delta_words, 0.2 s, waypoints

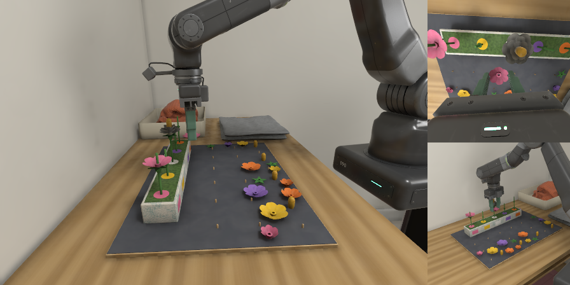R -61 161 551, 0 100 0, -16 0 99, 42. Camera 309, -1 33 95, 100 3 0

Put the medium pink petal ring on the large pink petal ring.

R left 14 up 15 near 52 cw 2 close 1
